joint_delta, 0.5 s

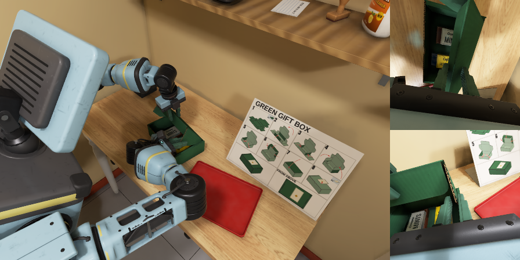R joints 111 9 -107 105 10 -96 109, 578 4 128, 94 -6 -34, -7 -100 0, 15. L joints 119 21 -83 75 83 -93 140, 617 112 173, 12 0 -99, 99 -7 12, 27. Torso joints 387. Base. Camera 199 -551 902, 43 54 -72, 78 -62 0

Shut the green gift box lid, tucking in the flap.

R518576577642627451460510 L476571479680373580616501 B500500500
